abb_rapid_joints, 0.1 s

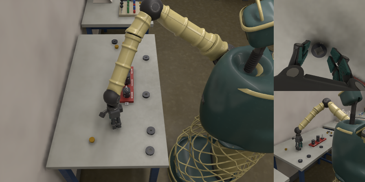R joints 124 5 43 102 -53 -47 44, 687 87 32, 0 1 -100, 39 -92 -1, 66. Torso joints 614. Base. Camera 509 769 1153, 5 -64 -77, -100 -8 1
MoveAbsJ [124.2,5.1,42.6,101.5,-53.4,-47.1,43.8], vmax, fine, tool0;
g_MoveTo 65.7;
Set_torso [613.5];
Set_base [0.0,0.0,0.0];

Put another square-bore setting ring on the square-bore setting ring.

MoveAbsJ [123.7,4.4,41.7,101.5,-53.6,-45.8,45.2], vmax, fine, tool0;
